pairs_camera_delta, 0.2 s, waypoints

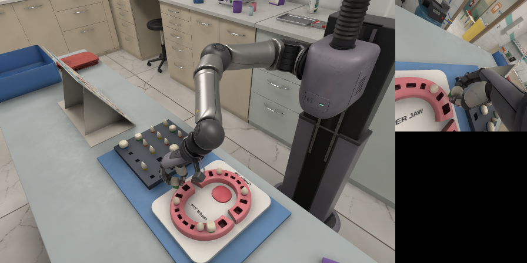R -62 136 707, 5 77 64, -96 -14 25, 20, tips 13 23 105, 20 55 105, 5 56 105, -8 36 47. Base. Camera 645, -5 -77 -64

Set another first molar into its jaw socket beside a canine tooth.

position x=+7 y=+15 z=-3 rotation rx=+0.2 ry=+3.8 rz=+3.0 grip=-15 thumb thumb_x=+1 thumb_y=+11 thumb_z=-3 index index_x=+0 index_y=-4 index_z=+0 middle middle_x=+0 middle_y=-6 middle_z=-2 ring ring_x=+0 ring_y=-1 ring_z=+1 | base forward=+0 left=+0 turn_left=+0.0
